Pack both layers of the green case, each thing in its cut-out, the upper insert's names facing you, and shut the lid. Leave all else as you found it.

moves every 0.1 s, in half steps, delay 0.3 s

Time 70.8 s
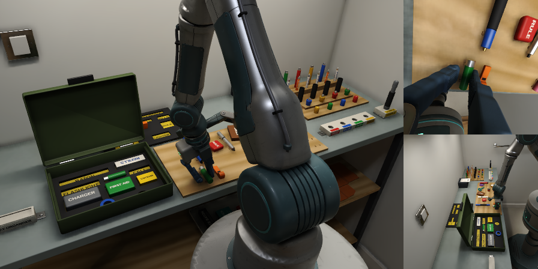C535 R508675441525596511587472541025e506523405

hold
hold
hold
hold
R502498498500500500494
R502498498500500500504
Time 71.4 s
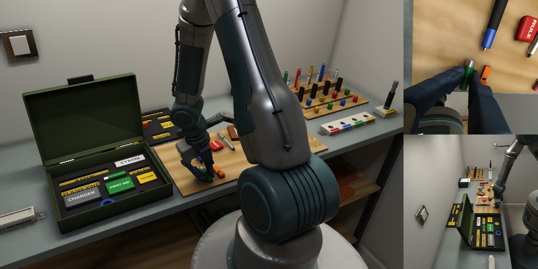C535 R508675441525596511587472541015e506523406

hold
R500498498
hold
hold
hold
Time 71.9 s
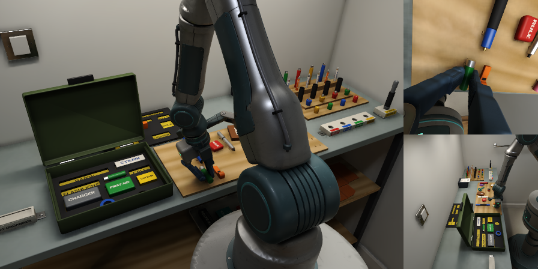C535 R508675441525596511587472541014e506523406

R500474498500504502500
R496450499500512502500
R473430500501532504500
R445430500499554506500
R420446501496570507500
R409466503496574509500
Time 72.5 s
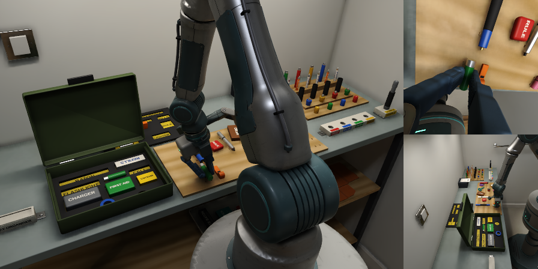C535 R508671441525596510588473538015e507520402

R409484505500576510500
R411492505502576511500
R411498503502576511500
R411500505502576511500
R409506507504576509500
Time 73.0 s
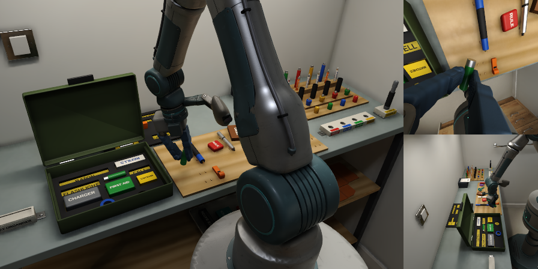C535 R490660442521598497596478485015e504518397

R409510507504574509500
R413520506505564507500
R425528506505554505500
R454534504505536505500
R483534503503520503500
